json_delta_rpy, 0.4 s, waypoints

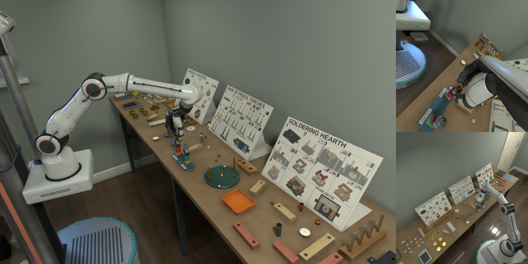R 642 -45 136, 0 0 -100, -36 93 0, 33, tips 22 39 176, 34 93 177, 9 93 178, -14 57 94, -30 55 85. Base. Camera 410 -1286 827, 24 85 -48, 95 -30 -7

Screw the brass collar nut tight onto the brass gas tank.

{"arm": {"position": {"x": 0.2, "y": -0.2, "z": 0.9}, "rotation": {"roll": -0.1, "pitch": -0.1, "yaw": -0.3}, "grip": 0.21, "thumb": {"thumb_x": -1.0, "thumb_y": 5.0, "thumb_z": 0.0}, "index": {"index_x": 0.0, "index_y": -3.0, "index_z": 0.0}, "middle": {"middle_x": 0.0, "middle_y": -4.0, "middle_z": 0.0}, "ring": {"ring_x": 0.0, "ring_y": 0.1, "ring_z": -1.5}, "little": {"little_x": 0.4, "little_y": 0.1, "little_z": -0.4}}, "base": {"forward": 0.0, "left": 0.1, "turn_left": 0.0}}
